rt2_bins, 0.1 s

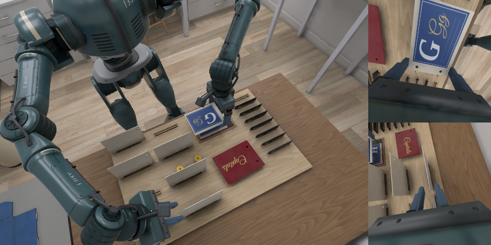R 668 -165 134, 15 55 -82, 98 -18 6, 26. L 466 159 72, 1 1 -100, -98 20 -1, 99. Base. Camera 750 -141 700, -45 23 -86, 58 81 -8

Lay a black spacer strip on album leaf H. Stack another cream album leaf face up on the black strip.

0 128 128 128 128 128 128 195 129 131 128 128 128 128 37 128 128 128
